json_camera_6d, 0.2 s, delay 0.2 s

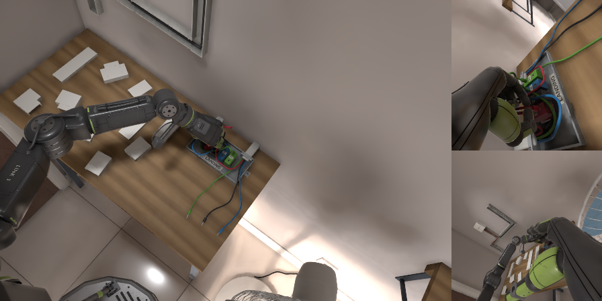R -37 340 570, -68 -69 25, 73 -58 37, 96, tips 15 -12 123, 21 106 124, 4 106 125, -13 107 122, -28 104 102. L -44 -25 1097, 14 21 97, -88 -42 21, 0, tips 17 -34 106, 20 -51 108, 7 -43 74, -10 -41 66, -21 -39 60. Base. Camera 1043, 11 -41 -90
{"right": {"position": [-0.037, 0.340, 0.570], "rotation": [0.112, -0.430, -0.896, 0.727, -0.580, 0.369], "gripper": 0.096, "thumb": [0.015, -0.012, 0.123], "index": [0.021, 0.106, 0.124], "middle": [0.004, 0.106, 0.125], "ring": [-0.013, 0.107, 0.122], "little": [-0.028, 0.104, 0.102]}, "left": {"position": [-0.044, -0.025, 1.097], "rotation": [-0.450, 0.884, -0.123, -0.882, -0.419, 0.214], "gripper": 0.000, "thumb": [0.017, -0.034, 0.106], "index": [0.020, -0.051, 0.108], "middle": [0.007, -0.043, 0.074], "ring": [-0.010, -0.041, 0.066], "little": [-0.021, -0.039, 0.060]}, "base": [0.000, 0.000, 0.000]}

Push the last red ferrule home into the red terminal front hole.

{"right": {"position": [-0.038, 0.341, 0.569], "rotation": [0.111, -0.429, -0.896, 0.727, -0.580, 0.368], "gripper": 0.096, "thumb": [0.015, -0.012, 0.123], "index": [0.021, 0.106, 0.124], "middle": [0.004, 0.106, 0.125], "ring": [-0.013, 0.107, 0.122], "little": [-0.028, 0.104, 0.102]}, "left": {"position": [-0.048, -0.017, 1.117], "rotation": [-0.452, 0.883, -0.128, -0.882, -0.421, 0.210], "gripper": 0.001, "thumb": [0.022, -0.063, 0.086], "index": [0.025, -0.027, 0.087], "middle": [0.007, -0.043, 0.071], "ring": [-0.010, -0.041, 0.063], "little": [-0.021, -0.039, 0.056]}, "base": [0.000, 0.000, 0.000]}
